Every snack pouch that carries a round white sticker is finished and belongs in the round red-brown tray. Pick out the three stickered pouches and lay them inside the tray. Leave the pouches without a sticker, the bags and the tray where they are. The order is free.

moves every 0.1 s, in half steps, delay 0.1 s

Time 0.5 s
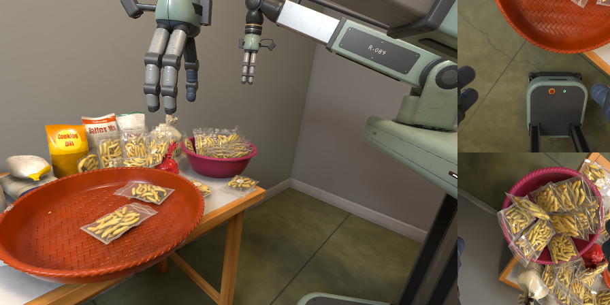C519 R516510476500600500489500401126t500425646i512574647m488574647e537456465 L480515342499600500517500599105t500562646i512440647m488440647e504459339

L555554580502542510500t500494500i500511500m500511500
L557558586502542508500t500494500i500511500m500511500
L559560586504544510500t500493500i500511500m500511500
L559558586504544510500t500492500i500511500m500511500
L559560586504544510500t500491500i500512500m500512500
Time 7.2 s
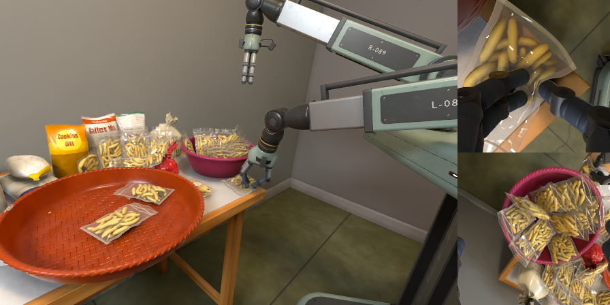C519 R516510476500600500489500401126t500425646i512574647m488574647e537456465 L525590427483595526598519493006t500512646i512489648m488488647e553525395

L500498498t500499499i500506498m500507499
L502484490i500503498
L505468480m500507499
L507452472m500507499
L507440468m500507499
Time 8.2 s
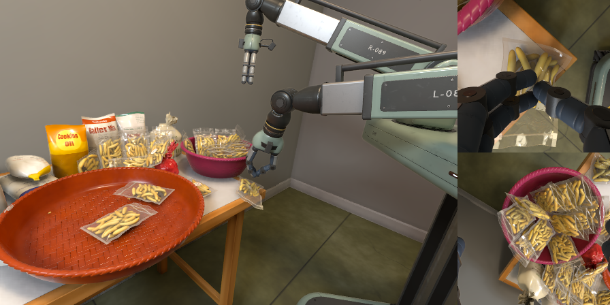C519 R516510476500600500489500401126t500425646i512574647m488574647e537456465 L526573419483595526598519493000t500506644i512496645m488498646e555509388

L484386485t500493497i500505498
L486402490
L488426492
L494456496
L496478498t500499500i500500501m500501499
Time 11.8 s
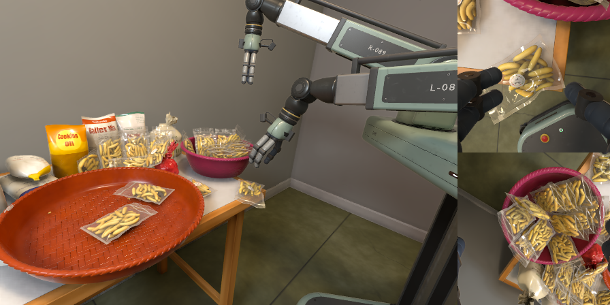C519 R516510476500600500489500401126t500425646i512574647m488574647e537456465 L530570424462592506559518579058t500538645i512463647m488463646e569510402

L512524510504460502500
L512524510504460502500
L510524510504460500500
L510524510504462500500
L510522510504464500500
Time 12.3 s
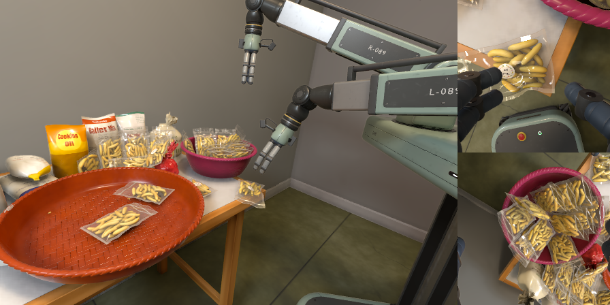C519 R516510476500600500489500401126t500425646i512574647m488574647e537456465 L532574426461592499537517592058t500538645i512463647m488463646e571513407

L508518508504468502500
L508514508502474502500
L504508504
L502504500500492500500
hold
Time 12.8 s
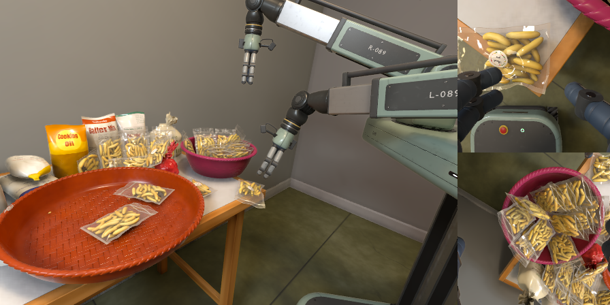C519 R516510476500600500489500401126t500425646i512574647m488574647e537456465 L534578428461592492516515597058t500538645i512463647m488463646e572517412

hold
hold
L488512498
L478526495
L466540493
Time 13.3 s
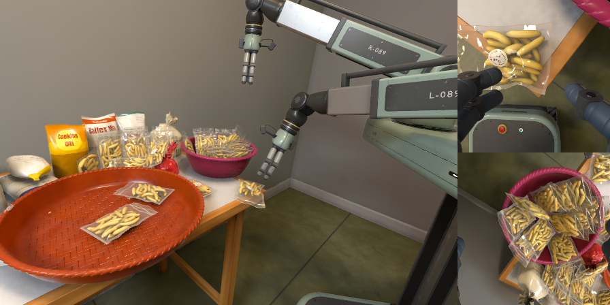C519 R516510476500600500489500401126t500425646i512574647m488574647e537456465 L533580428461592492515515598058t500538645i512463647m488463646e570518413

L464544493
L466540493
L472534493
L476528493
L480524495
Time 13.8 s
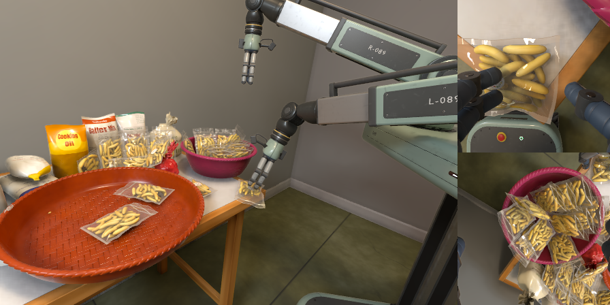C519 R516510476500600500489500401126t500425646i512574647m488574647e537456465 L527588427461592492515515598058t500538645i512463647m488463646e566524412

L486516496
hold
hold
hold
hold
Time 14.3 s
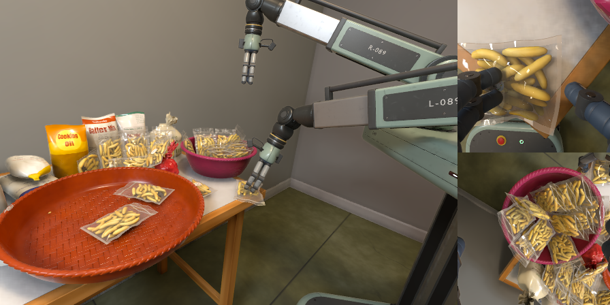C519 R516510476500600500489500401126t500425646i512574647m488574647e537456465 L525590426461592492515515598058t500538645i512463647m488463646e563527412

L500500500
hold
Li500500499
hold
Lm500501501
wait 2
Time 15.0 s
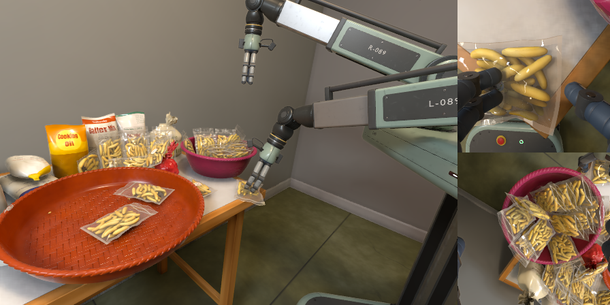C519 R516510476500600500489500401126t500425646i512574647m488574647e537456465 L525590426461592492515515598058t500538645i512463646m488463647e563527412

hold
Li500500501
Lt500501501
hold
hold
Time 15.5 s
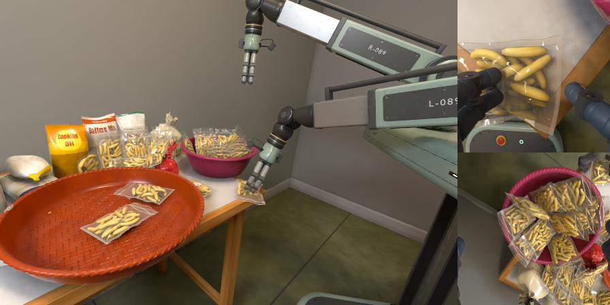C519 R516510476500600500489500401126t500425646i512574647m488574647e537456465 L525590426461592492515515598057t500538646i512463647m488463647e563527412

hold
Lm500500499
Lt500501500
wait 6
Lt500501499
Lm500500501
hold
hold
hold
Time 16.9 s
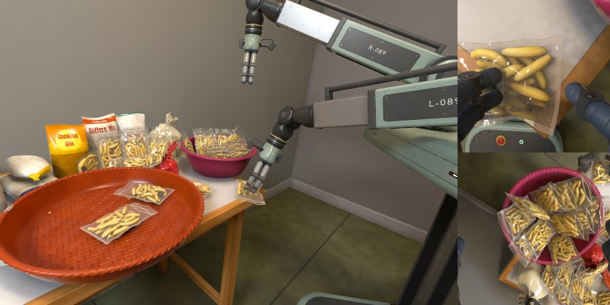C519 R516510476500600500489500401126t500425646i512574647m488574647e537456465 L525590426461592492515515598058t500539645i512463647m488463647e563527412

Lt500500501
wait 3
L498504498t500495500i500505500m500505500
L498506498
Lt500495500i500505500m500506500
Lt500495500i500505500m500505500
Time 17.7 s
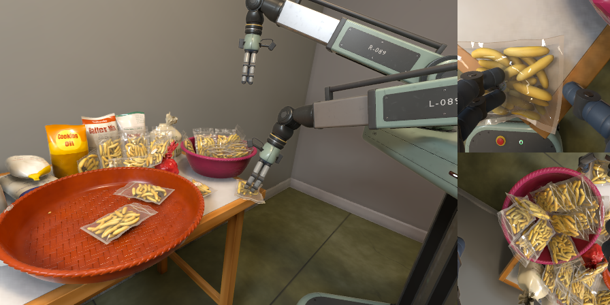C519 R516510476500600500489500401126t500425646i512574647m488574647e537456465 L525590426461592492515515598052t500535646i512467647m488466647e563527412

Lt500495500i500505500m500506500
Lt500495500i500505500m500506500
Lt500495500i500505500m500506500
Lt500494500i500506500m500506500
Li500506500m500506500
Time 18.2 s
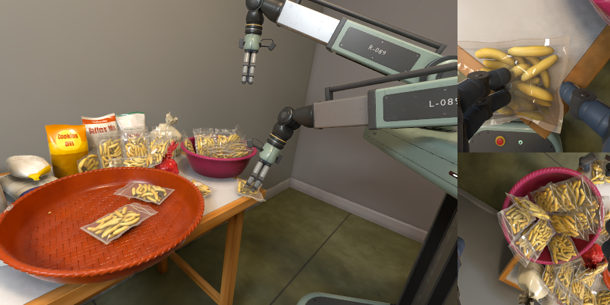C519 R516510476500600500489500401126t500425646i512574647m488574647e537456465 L525590426461592492515515598042t500531646i512472647m488472647e563527412

Lt500494500i500506500m500507500
Lt500494499i500506499m500507499
Lt500494499i500506499m500507499
Lt500494500i500506500m500507499
Li500505500m500507499
